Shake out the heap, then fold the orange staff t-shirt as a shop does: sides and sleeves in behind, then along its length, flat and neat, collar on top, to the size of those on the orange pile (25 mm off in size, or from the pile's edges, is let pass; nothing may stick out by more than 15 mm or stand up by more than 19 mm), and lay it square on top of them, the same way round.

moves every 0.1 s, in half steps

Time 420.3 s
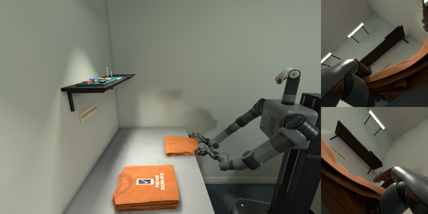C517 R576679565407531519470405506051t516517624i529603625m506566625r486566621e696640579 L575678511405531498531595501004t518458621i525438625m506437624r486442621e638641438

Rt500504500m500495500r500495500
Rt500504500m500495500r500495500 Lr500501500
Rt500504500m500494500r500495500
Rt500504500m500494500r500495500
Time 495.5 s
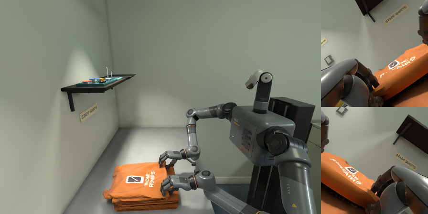C517 R507659449436576491424436496017t517529624i525563625m506560625r486560621e570606537 L509659402436576502576564504014t517470624i525439625m506441625r487446621e610627329

R500504500t500505500i500495500m500494499r500495500 Lt500495500i500505500m500506499
R500504500t499505500i499493499m500493499r500495500 L500504500t500494500i499506500m500507499r500505500
R498506501t499505500i499493499m500493499r500495500 Lt500494500i499506500m500507499r500505499
Rt500506500m500493499r500494500 L499504498t500498499i499507499m500507499
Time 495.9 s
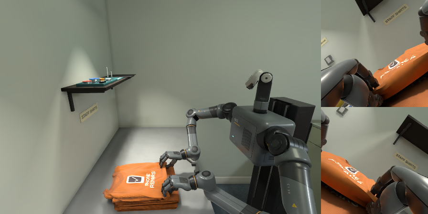C517 R507660449436576491424435496009t517532624i524557625m506556626r487556622e570606536 L510659402435576503576564504007t517468625i524442626m506445626r487451621e611628329

Rt500507500i499494500m500497499r501494500 L497504499i499509499m500508499
Rt500502499i499494500r501493499 Li499509498m500503498
Ri499492499 Lt500496499i499507498m500504498
Rt500507498m500496498 Lt501485496i499508496m500506496
